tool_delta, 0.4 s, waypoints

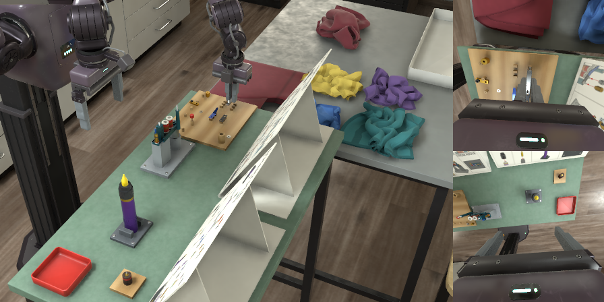R -268 719 1020, 0 100 0, -44 0 -90, 110. L 20 991 1471, -1 100 0, 90 1 -44, 9. Base. Camera 1047, 0 63 77, 100 0 0

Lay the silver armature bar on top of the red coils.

R500501500500500500500 L376471403499500500498 B500500500
